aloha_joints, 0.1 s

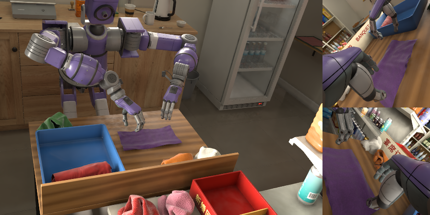R joints 140 22 -117 107 54 -37 69, 542 69 95, 12 10 -99, 75 64 15, 50, tips 15 14 124, 21 79 125, 4 79 125, -13 80 122. L joints 110 85 -85 123 85 -39 -3, 478 256 91, 15 -7 -99, -75 64 -16, 50, tips 15 -14 124, 21 -79 125, 4 -79 126, -12 -79 122. Torso joints 340. Base. Camera 1634 -404 927, -75 41 -52, 39 91 16
[1.925, 1.485, -1.476, 2.146, 1.481, -0.676, -0.044, 0.52, 0.015, -0.014, 0.124, 0.021, -0.079, 0.125, 0.004, -0.079, 0.126, -0.012, -0.079, 0.122, 2.446, 0.379, -2.043, 1.862, 0.939, -0.654, 1.207, 0.52, 0.015, 0.014, 0.124, 0.021, 0.079, 0.125, 0.004, 0.079, 0.125, -0.013, 0.080, 0.122, 0.340, 0.000, 0.000, 0.000]

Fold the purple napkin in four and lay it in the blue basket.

[1.937, 1.425, -1.456, 2.093, 1.625, -0.748, -0.256, 0.52, 0.015, -0.014, 0.124, 0.021, -0.079, 0.125, 0.004, -0.079, 0.126, -0.012, -0.079, 0.122, 2.499, 0.299, -2.121, 1.690, 1.317, -0.457, 0.788, 0.53, 0.015, 0.014, 0.124, 0.021, 0.079, 0.125, 0.004, 0.079, 0.125, -0.013, 0.079, 0.122, 0.339, 0.000, 0.000, 0.000]
